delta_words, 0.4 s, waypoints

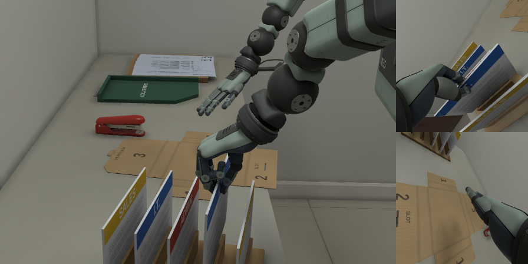R 100 457 1231, 3 100 -5, -85 0 -53, 25, tips 46 87 63, 22 120 81, 4 129 85, -15 122 81. L 41 383 705, -1 100 1, 98 2 -20, 0, tips 13 -32 104, 19 -43 105, 7 -43 105, -9 -34 51. Base. Camera 579, 1 38 92, 100 -3 0

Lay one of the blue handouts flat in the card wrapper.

R down 1 away 1 tipaway 0t500500500i500500500m500500500r500501499 L right 1 up 86 away 1 tipaway 0t502481491i498509496m497511494r500499497 B500500500
